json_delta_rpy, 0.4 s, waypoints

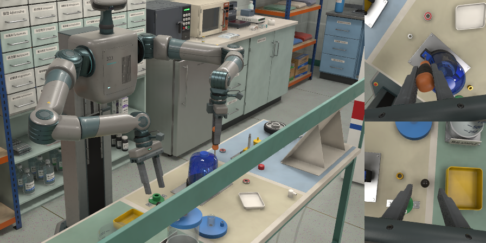R 588 -271 104, 34 -2 -94, -7 -100 0, 58. L 622 72 198, 0 0 -100, 75 -66 0, 29. Base. Camera 1623 -1442 1020, -57 73 -38, 78 63 3

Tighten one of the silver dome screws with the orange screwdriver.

{"right": {"position": {"x": -0.1, "y": 0.0, "z": 0.0}}, "left": {"position": {"x": 0.5, "y": -0.9, "z": -8.3}, "rotation": {"roll": 0.1, "pitch": 0.0, "yaw": 28.3}, "grip": 0.15}}
